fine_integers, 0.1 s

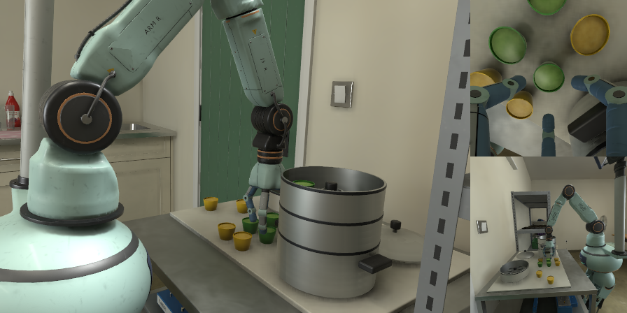R 394 -6 70, 0 0 -100, 23 -97 0, 66, tips 0 -41 146, 35 21 146, -36 20 147. Base. Camera -121 -662 394, 53 83 -19, 85 -53 3
39430,-552,7001,-31203,-3643,7,6605,0,-4092,14634,3541,2081,14644,-3568,2034,14652,0,0,0

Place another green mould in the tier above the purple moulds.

39474,-642,5501,-31202,-3641,6,6576,0,-4033,14634,3597,2089,14660,-3543,2015,14647,-8,12,-1
